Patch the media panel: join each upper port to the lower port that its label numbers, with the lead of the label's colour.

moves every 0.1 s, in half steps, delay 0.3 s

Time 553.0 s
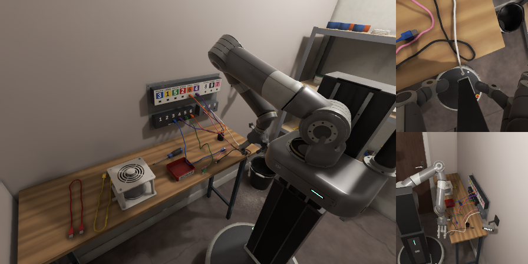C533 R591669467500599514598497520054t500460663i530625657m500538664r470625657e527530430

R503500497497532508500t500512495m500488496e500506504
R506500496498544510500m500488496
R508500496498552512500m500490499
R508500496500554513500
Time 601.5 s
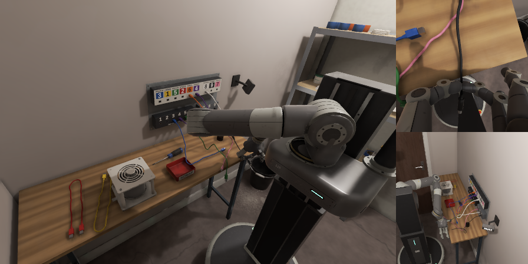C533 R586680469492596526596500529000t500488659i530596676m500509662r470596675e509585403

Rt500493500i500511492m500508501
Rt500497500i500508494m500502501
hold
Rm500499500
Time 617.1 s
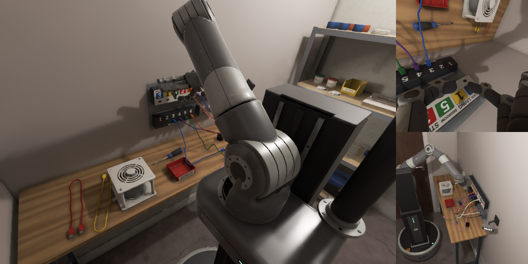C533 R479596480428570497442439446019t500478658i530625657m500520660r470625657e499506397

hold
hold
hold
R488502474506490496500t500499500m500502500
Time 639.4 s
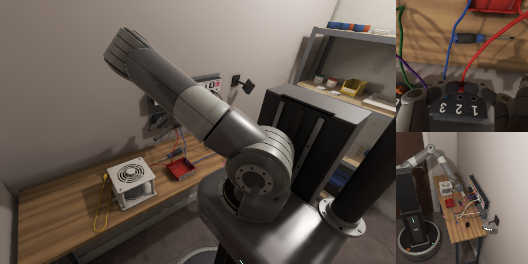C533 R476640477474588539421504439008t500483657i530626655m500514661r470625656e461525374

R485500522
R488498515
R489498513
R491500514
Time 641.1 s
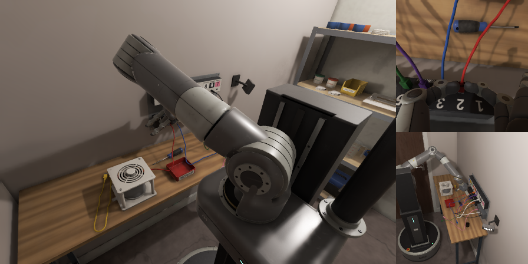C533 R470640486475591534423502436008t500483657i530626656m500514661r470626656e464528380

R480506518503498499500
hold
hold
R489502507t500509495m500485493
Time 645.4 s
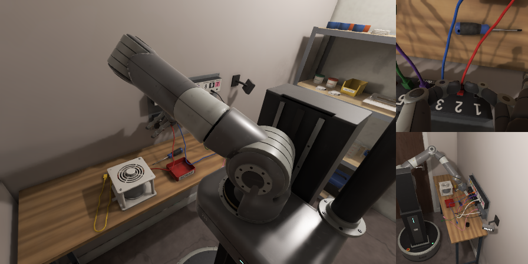C533 R470641485477590537424507436006t500486658i530626655m500515661r470627655e462528377

R482502519503500499500e494516500
R479502522e495518502
R477506521
hold
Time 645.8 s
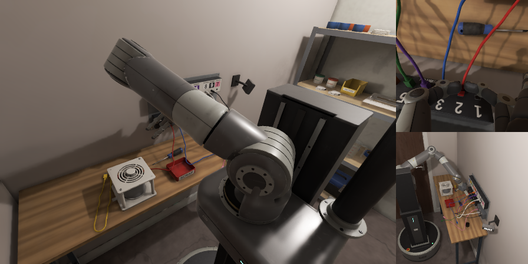C533 R471641485481590540423512437004t500487656i530626655m500515661r470627655e460530376

R479504518
R484500509
R489498502
R491498501
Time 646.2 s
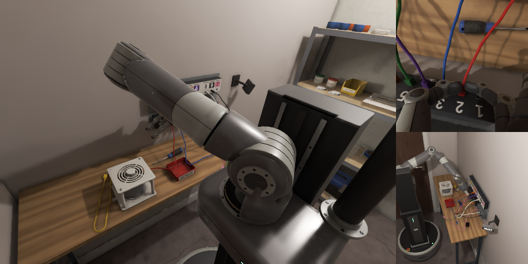C533 R470641486482589541423513437004t500488655i530626655m500515661r470627655e459532376

hold
hold
hold
R495500502t500491501i500498502m500505499r500498502
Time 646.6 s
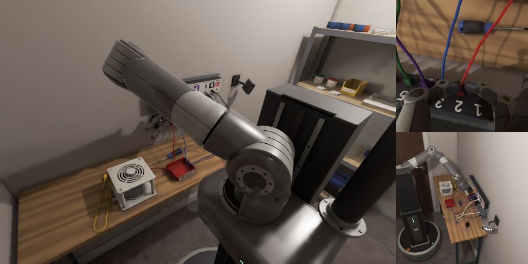C533 R470641486481589541423512437006t500486657i530626655m500515661r470627655e459531375

R496498499t500489501
R498498499t500488501
R502496501t500490501
R504486500t500495501
R507474492t500501500
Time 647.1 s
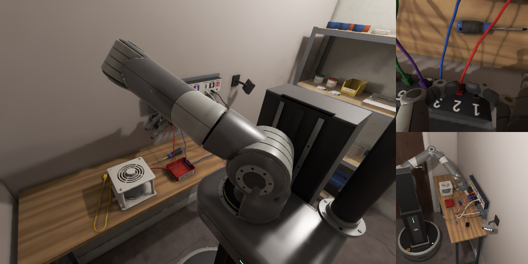C533 R469641485480589540424512436015t500480657i530625657m500519660r470625657e459531374

R512464479t500504500
R518462468
R525464462
R530466460
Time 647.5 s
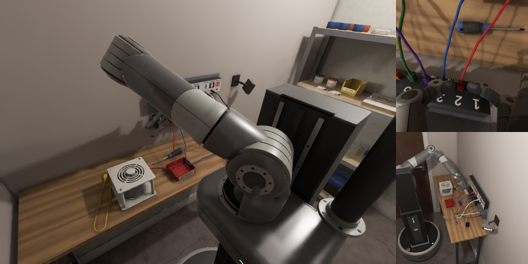C533 R470637484480589540424512436022t500475658i530625657m500520660r470625657e459528373

R526470463
R520476469
R511486483
hold
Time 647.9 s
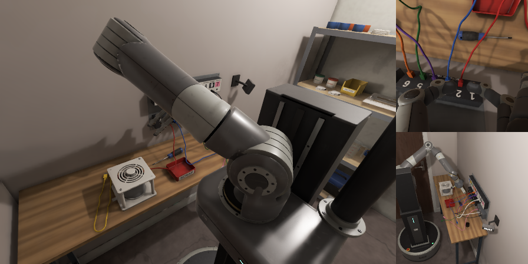C533 R476629476480589541424512436019t500478658i530625657m500520660r470625657e460520367

hold
hold
R479496482e486502474
R456492463499500497500
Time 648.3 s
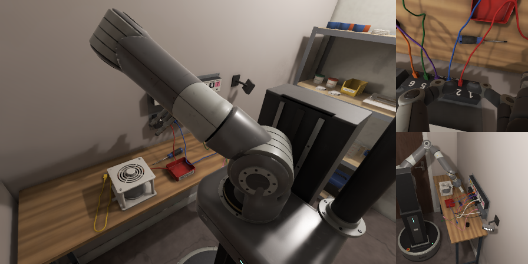C533 R478626472480589540424512437019t500478658i530625657m500520660r470625657e460516364

R436498449498504489500
R426506445495510479500
R427516450491512471500
R431520455491514467500e451576431
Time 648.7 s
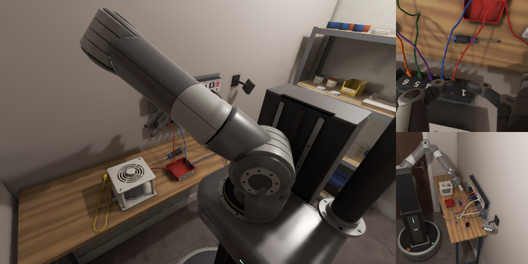C533 R472625467482590540424513437019t500478658i530624657m500520660r470625657e458516359

R435524457490516464500
R433524456488516464500
R434526454487516465500
R434532454489516466500
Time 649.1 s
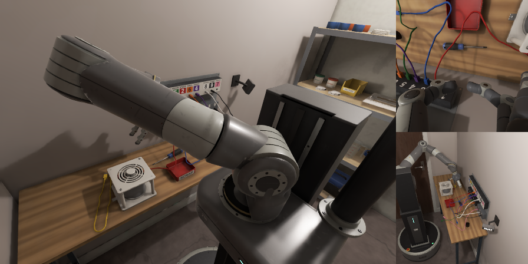C533 R456629456506594535422526443019t500478658i530624657m500520660r470625657e448525342

R440540454491514467500
R459552461496512475500
R476560468501508485500
R487562472503504491500
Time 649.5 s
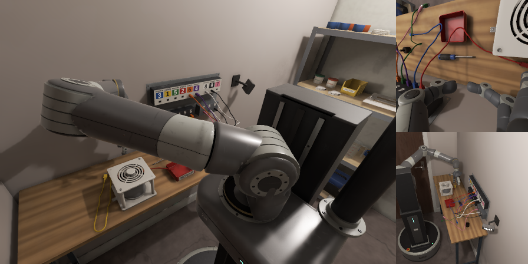C533 R442635445535590524426543449019t500478658i530624657m500520660r470625657e443542337

R489560477505502493500
R494556483504502495500
R497550486
R499542491500500500500
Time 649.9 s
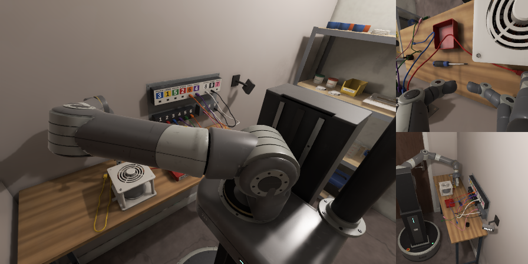C533 R437648438547585523429552453019t500478658i530624657m500520660r470625657e441556337

R500536496500500500500
R501534498
R501530498
R501516498
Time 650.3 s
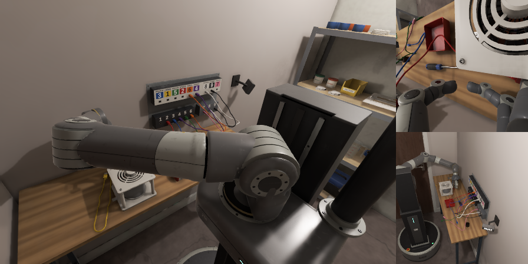C533 R436659436549584524430555454019t500478658i530624657m500520660r470625657e441564336

hold
hold
hold
R501502513502504505500
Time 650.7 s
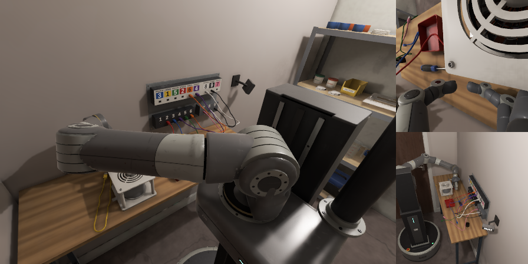C533 R436664436549584524430555454019t500478658i530624657m500520660r470625657e441568336

R502506524505510510500
R506508530506514513500
R507508528506516513500
R509506527508516514500
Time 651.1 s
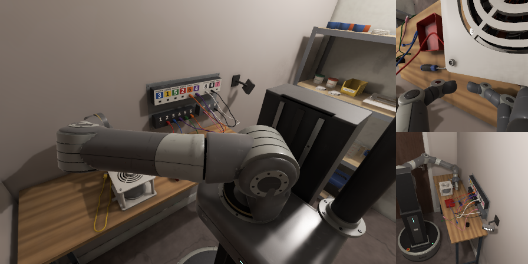C533 R437664437548585524427553457019t500478658i530624657m500520660r470625657e441568337

R511506528508518514500
R512506526508518514500
R514508526507518515500
R515508523508518514500
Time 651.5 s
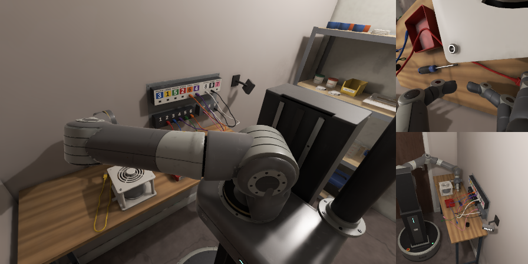C533 R438666444542588523418547469019t500478658i530624657m500520660r470625657e442567342

R516506521508518512500
R515506518508518512500
R515504518507518509500
R515502516506516507500
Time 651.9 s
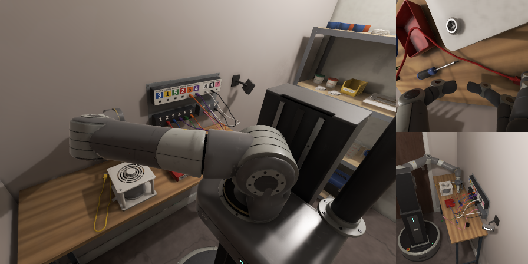C533 R441668449536590523410540484019t500478658i530624657m500520660r470625657e443567346

R513494511506514507500
R509474499501508503500
R502452490
R500446487496500499500
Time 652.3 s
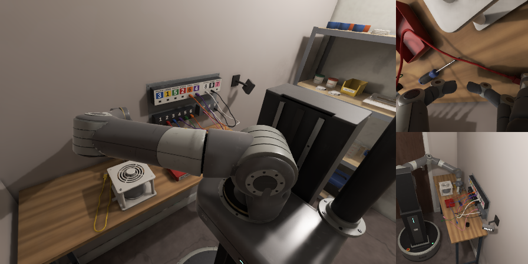C533 R444669453533592523406534499019t500478658i530624657m500520660r470625657e443567349

R499454487496500500500
R500474494
hold
hold
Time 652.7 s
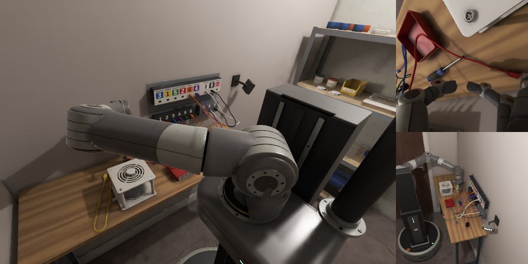C533 R445659451533592521406534500019t500478658i530624657m500520660r470625657e443561347

R500500500
R500500500500498500500t500499500m500502500
R494498500498488506500
R485498501496476511500
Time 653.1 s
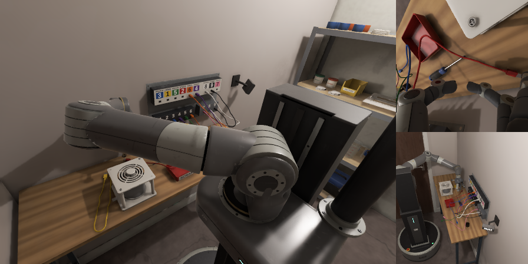C533 R445657451533592520406533500019t500478658i530624657m500520660r470625657e442558346

R480498501492466516500t500499500
R478498501489462519500
R480498501489460519500
R478498501489458517500
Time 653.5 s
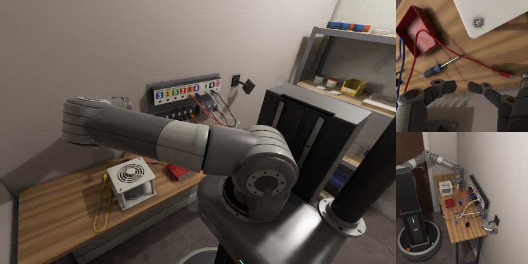C533 R442657451525594522405528487022t500477658i530624657m500522660r470625657e442556346

R477498500487458517500
R476500502487460517500
R478504502491462518500
R477508500496462518500
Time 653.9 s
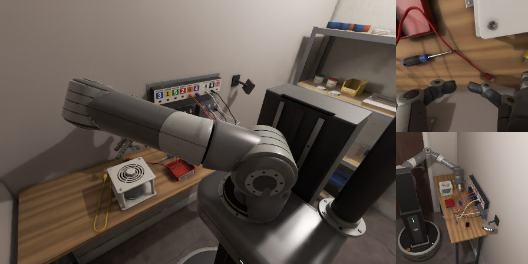C533 R437657451505598518411512456022t500477658i530625657m500522660r470625657e444547349

R475512497499464519500
R475514497502466522500
R477516498502468522500
R477516500501468522500
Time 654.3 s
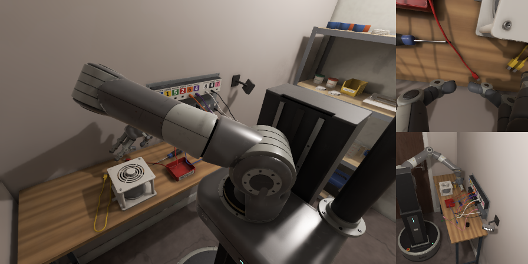C533 R431658451488599511428499431022t500476658i530625657m500522660r470625657e448541357

R477516500499466521500
R477516500499466521500
R479518499501466520500
R482518498505468517500
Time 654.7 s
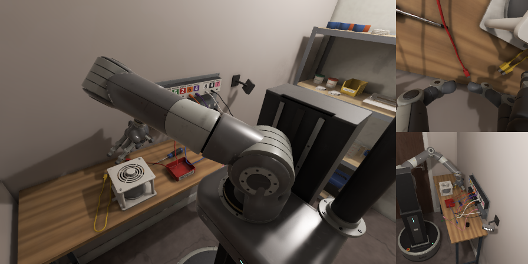C533 R425661451470595507448489415022t500476658i530624657m500522660r470625657e451539364

R485520499506470513500
R489522500508470512500e505526517
R490520498509472510500
R492516499508478507500
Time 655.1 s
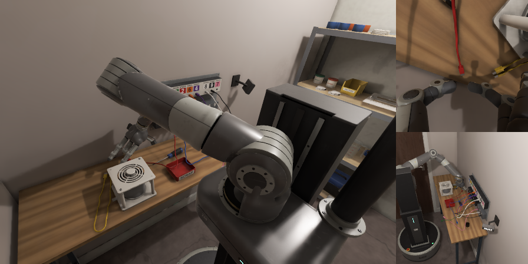C533 R420665450457590499473486405022t500476658i530624657m500522660r470625657e454541373

R496508499505488504500
hold
hold
hold
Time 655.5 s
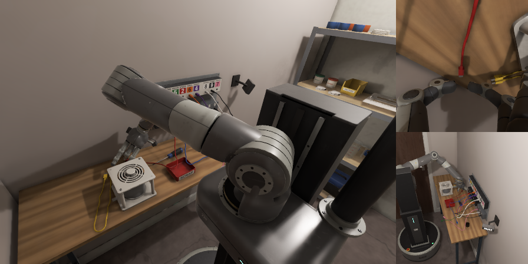C533 R418669450452588496493491401022t500476658i530624657m500522660r470625657e455547376

R501520498
R503540497
R503542497
R501534498
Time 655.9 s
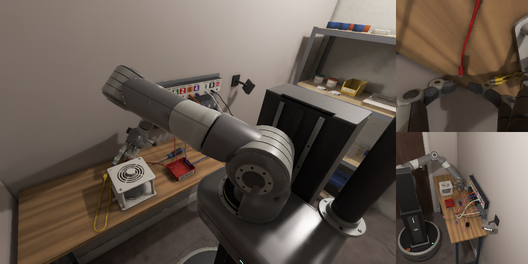C533 R418670450452587496493491401022t500476658i530624657m500522660r470625657e455547376

R501530496
R501526498
R500514500
hold
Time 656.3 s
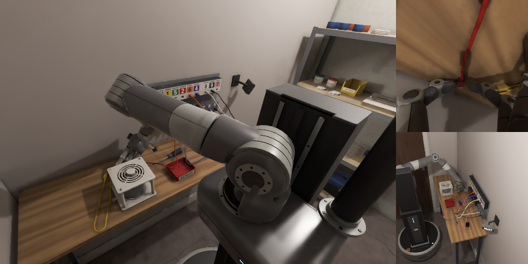C533 R419679449452588496493491401022t500476658i530624657m500522660r470625657e455553378

hold
Rt500504502m500495500
Rt500504501
Rm500495500
Rt500503501m500494500
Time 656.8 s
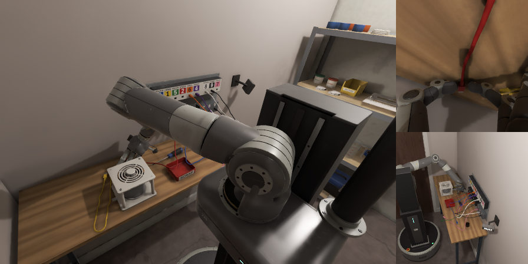C533 R418680449452587496493491401021t500477657i530625656m500522660r470625657e456555378

Rm500494500
Rt500501499m500494497
Rt500508495i500494505m500483489r500497503
Rt500515490i500493506m500473480r500493506
Rt500518489m500472479r500491508
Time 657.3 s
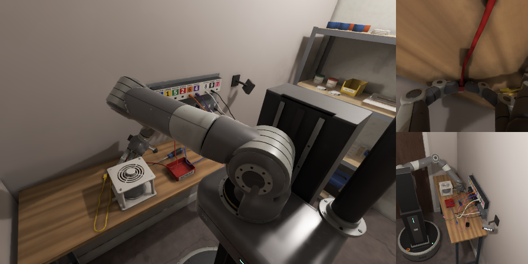C533 R419680450452588496493492401011t500481657i530625656m500515661r470625657e456555378

Rt500519489i500493506m500471480r500492506
Ri500493506r500492506
Ri500493506r500493505
Rr500497502
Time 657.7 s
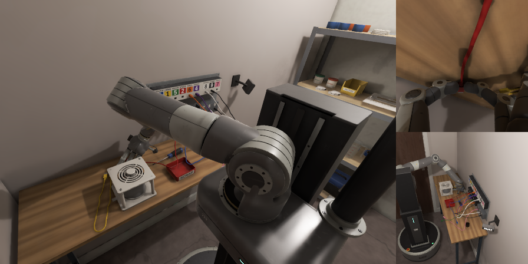C533 R419680449452588495493490401008t500482656i530624657m500514659r470618663e456555378

R501494498
R502476501
R508452503502506501500i500492506m500470479
R516434502503518499500t500516491i500492506m500474483r500502499
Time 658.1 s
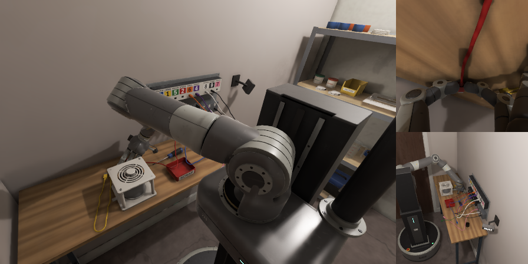C533 R419680449452588495493490401008t500482656i530623658m500514659r470606671e456555379

R526424503505532498500t500513493i500492506m500479487r500500499
R533420502508542496500i500492505m500478487r500501499
R544416503508544496500t500515491i500492505m500475484
R552412502505538498500t500517490i500492505m500473482r500496502e499426444
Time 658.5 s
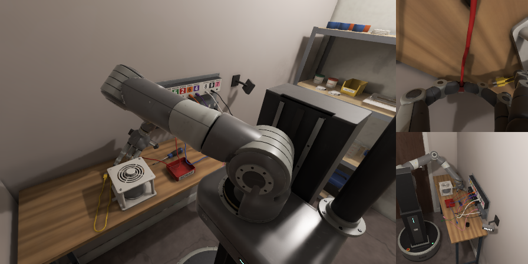C533 R421669450452588501483492402008t500482657i530613666m500514660r470606672e455546375

R557410502503530499500t500519488i500492505m500470479r500496502
R559410502501524498500r500496502
R561410503501522498500r500496502
R563410504500522500500i500499500
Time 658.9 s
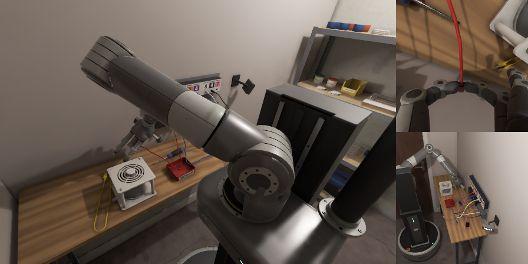C533 R432650451456588519454497411008t500482657i530604672m500514660r470604672e453528363

R566410505498522499500e527438472
R571412511499520497500r500497501
R574422519501518498500i500498501
R579432529501516498500
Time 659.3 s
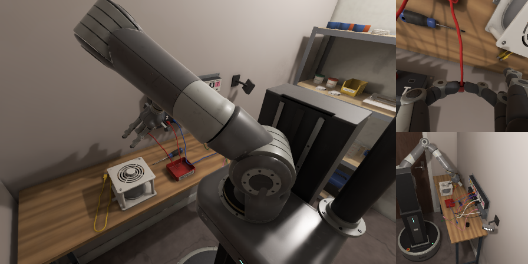C533 R446630452460588528439497421008t500483657i530599675m500514660r470599675e459512355

R584438537501514498500i500497501r500497501
R587442543501514496500
R588446543501514496500t500517489i500498501m500472481e524484522
R586450544501512498500t500514491i500496501m500476485r500498501e523490525
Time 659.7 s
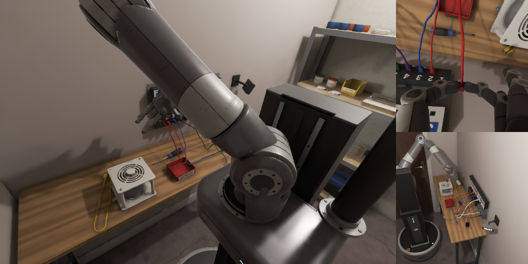C533 R463613456465588533429498430008t500483657i530598675m500514660r470597675e466501352

R581458551501510498500t500511494i500495502m500481489r500496502
R577472558501508498500t500508496m500486493
R568490565501506498500i500499500r500499500
R557506570i500501500r500501499
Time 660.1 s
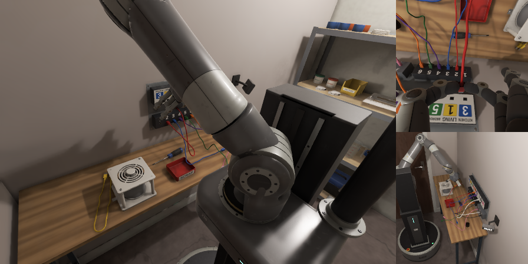C533 R482601466470588537422500437008t500483657i530594677m500514660r470594677e472496357

R543516569
R525522565t500510494i500502499m500484491r500502499
R505522557t500512493i500502499m500481489r500502499
R486522544t500513492m500478487
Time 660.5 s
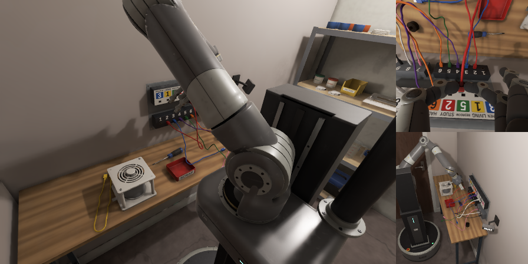C533 R497600481472588538420501440008t500482657i530592677m500514660r470592677e478499371

R482518525t500515490m500475484
R490508509t500515491i500499500m500476485
Rt500513492m500479487r500499501
Rt500510494i500497501m500484491r500497502
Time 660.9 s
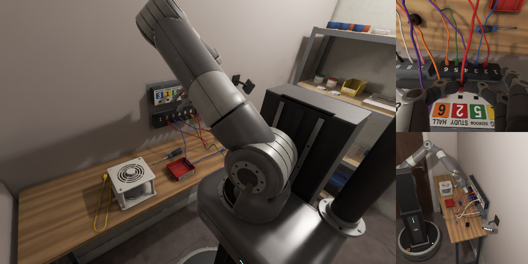C533 R497605492472588537420500439008t500482657i530594676m500514660r470594676e480506382

Rt500508496i500499501m500486493r500498501
Ri500512495r500514493
Ri500519490r500519490
Rt500509495i500519489r500519489
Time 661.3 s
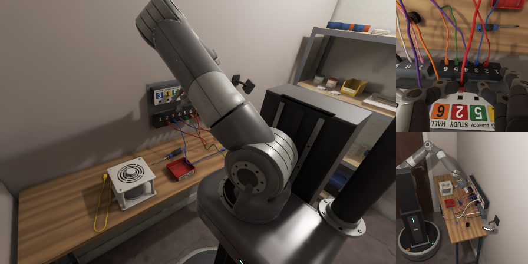C533 R496606493472588538420501440008t500482657i530592677m500514660r470593677e480507383

Ri500518488r500518487
Ri500517488r500516487
Ri500513489r500512491
hold
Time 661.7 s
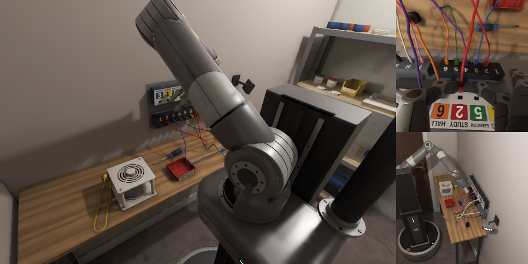C533 R496606493472588538420501440008t500482657i530610668m500514660r470611668e480507383

Ri500503497r500503497
hold
hold
R492498516499494497500
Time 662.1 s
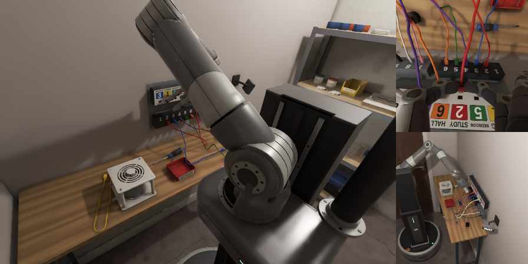C533 R496606493472588538420501440008t500482657i530622660m500514660r470626656e480507383

R484496531500490494500
R483498530500492496500
R483500522
R487498517
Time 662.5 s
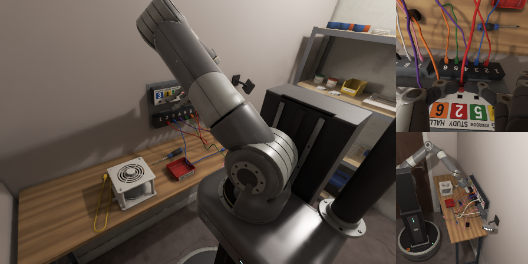C533 R495605495472589537422502437008t500482657i530623658m500514660r470621660e480508384

R488498515503500499500
R491500514
R492500510
R496500505
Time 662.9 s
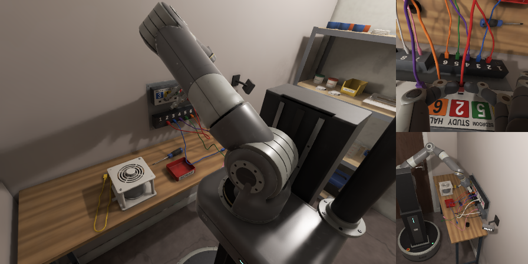C533 R492605500473589536424503435008t500482657i530623658m500514660r470621660e480511387

hold
R497500503
hold
hold
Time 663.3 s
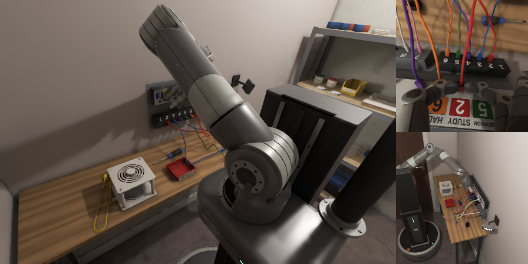C533 R491605502473589537424504435008t500482657i530624658m500514660r470621660e480512387

R495502507501500498500
R492502510
R489502513503498497500
R488504515503498497500
R487504517503496497500
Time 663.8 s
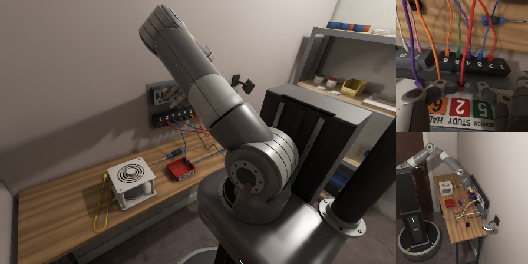C533 R490605502474589537424504435009t500482657i530624658m500514660r470621660e480513387

R487506519503496497500
Rr500507494
R490506511
hold
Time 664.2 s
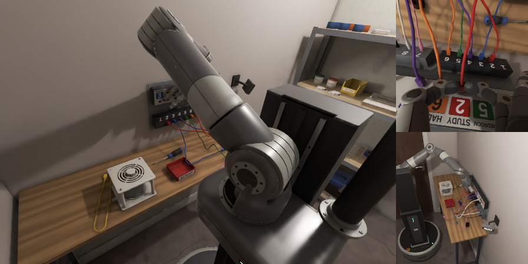C533 R490605503475589538425507434009t500482657i530624658m500515660r470621660e479514387

Rr500506494
Rr500503497
Ri500503497r500501499
hold
